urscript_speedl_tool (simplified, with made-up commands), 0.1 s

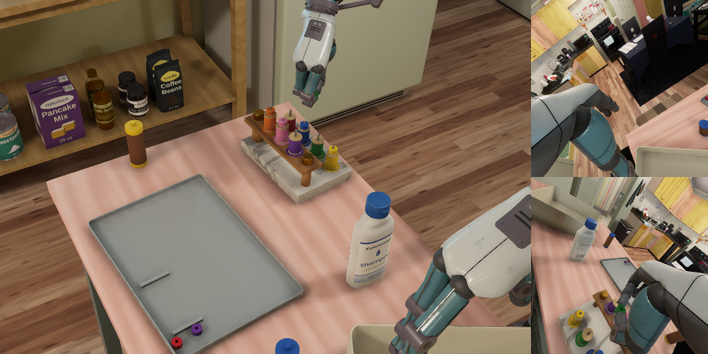R 104 822 1116, -5 100 -6, -38 -7 -92, 5, tips 24 39 133, 27 73 136, 9 55 81. L 205 555 396, 0 100 0, 88 0 47, 119, tips 22 14 152, 30 -130 154, 6 -130 154. Base. Camera 1886, 1 68 73, 100 -2 0

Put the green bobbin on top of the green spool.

right: speedl(in_tool([0.028, -0.043, 0.213, -0.01, -0.02, -0.20]), a=5)
right: rq_move(255)
right: set_thumb([0.000, 0.000, 0.000])
right: set_index([0.000, 0.000, 0.000])
right: set_middle([0.000, 0.000, 0.000])
left: speedl(in_tool([0.000, 0.000, 0.000, 0.00, 0.00, 0.00]), a=5)
left: rq_move(0)
left: set_thumb([0.000, 0.000, 0.000])
left: set_index([0.000, 0.000, 0.000])
left: set_middle([0.000, 0.000, 0.000])
set_base([0.000, 0.000, 0.00])
